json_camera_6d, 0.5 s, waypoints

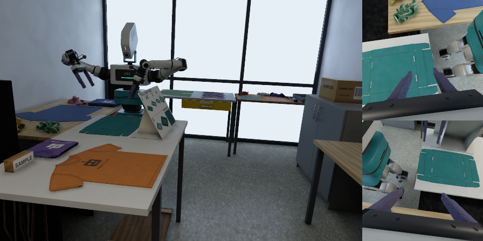R -700 -265 1971, 46 87 15, -12 24 -96, 128. L -371 -180 1935, -43 86 27, 12 -24 96, 70. Base. Camera 480, 4 -97 -24
{"right": {"position": [-0.700, -0.265, 1.971], "rotation": [0.880, -0.423, -0.217, -0.124, 0.236, -0.964], "gripper": 0.128}, "left": {"position": [-0.371, -0.180, 1.935], "rotation": [-0.896, -0.444, 0.001, 0.121, -0.243, 0.962], "gripper": 0.070}, "base": [0.000, 0.000, 0.000]}

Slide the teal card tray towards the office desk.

{"right": {"position": [-0.700, -0.265, 1.971], "rotation": [0.879, -0.424, -0.217, -0.124, 0.237, -0.964], "gripper": 0.128}, "left": {"position": [-0.401, -0.108, 1.890], "rotation": [-0.907, -0.420, 0.002, 0.112, -0.237, 0.965], "gripper": 0.070}, "base": [0.000, 0.000, 0.000]}
